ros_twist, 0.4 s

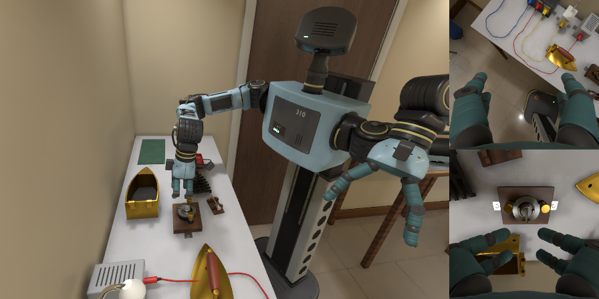R 488 -57 100, 12 -2 -99, 33 94 2, 35, tips 19 -26 110, 19 26 110, -19 25 111, -19 -25 110. L 316 377 317, 42 8 -90, 27 -96 4, 112, tips 19 66 131, 19 -66 131, -19 -66 131, -19 66 131. Base. Camera 720 496 583, -51 -73 -46, -84 53 10

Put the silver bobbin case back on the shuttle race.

right_twist: {linear: {x: 0.047, y: -0.135, z: 0.090}, angular: {x: 0.08, y: -0.72, z: -0.01}}
right_gripper: {position: 0.036}
right_thumb: {thumb_x: 0.000, thumb_y: -0.003, thumb_z: 0.001}
right_index: {index_x: 0.000, index_y: 0.000, index_z: 0.000}
right_middle: {middle_x: 0.000, middle_y: 0.000, middle_z: 0.000}
right_ring: {ring_x: 0.000, ring_y: 0.000, ring_z: 0.000}
left_twist: {linear: {x: 0.000, y: 0.000, z: 0.000}, angular: {x: 0.00, y: 0.00, z: 0.00}}
left_gripper: {position: 0.112}
left_thumb: {thumb_x: 0.000, thumb_y: 0.000, thumb_z: 0.000}
left_index: {index_x: 0.000, index_y: 0.000, index_z: 0.000}
left_middle: {middle_x: 0.000, middle_y: 0.000, middle_z: 0.000}
left_ring: {ring_x: 0.000, ring_y: 0.000, ring_z: 0.000}
cmd_vel: {linear: {x: 0.000, y: 0.000}, angular: {z: 0.000}}
